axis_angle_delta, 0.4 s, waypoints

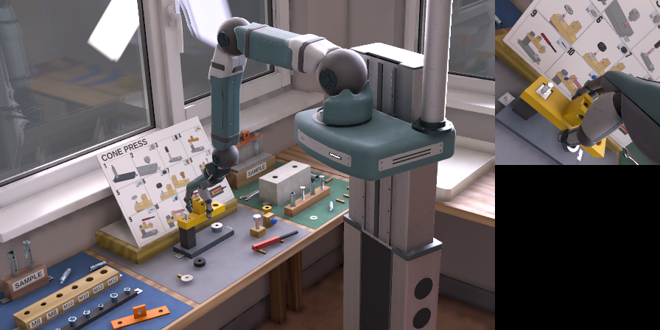R 226 -494 111, -3 0 -100, 33 -94 0, 53, tips 15 13 125, 24 80 126, 7 81 126. Base. Camera 992 1265 1070, -43 -81 -39, -87 49 -5

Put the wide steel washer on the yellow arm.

position: 0.0 0.0 7.0; rotation: -0.94 -0.34 -0.02 0.1; gripper: 5.3; thumb: 0.0 0.0 0.0; index: 0.0 0.0 0.0; middle: 0.0 0.0 0.0
base: 0.0 0.0 0.0
